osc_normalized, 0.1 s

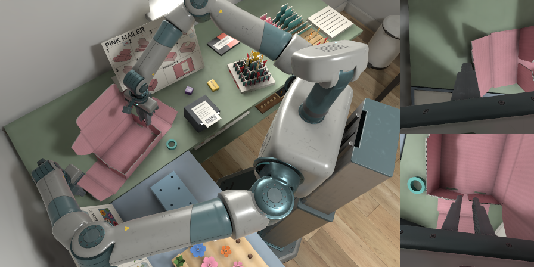R 615 0 75, 1 0 -100, 99 -17 1, 24. L 690 372 46, -2 -11 -99, -17 -98 11, 0. Base. Camera 162 520 1185, 17 -44 -88, -91 -41 3

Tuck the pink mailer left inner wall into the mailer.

[0.000, 0.000, 0.000, 0.000, 0.000, 0.000, 0.58, -0.004, -0.034, 0.039, -0.100, 0.021, -0.011, 1.00, 0.000, 0.000, 0.000]
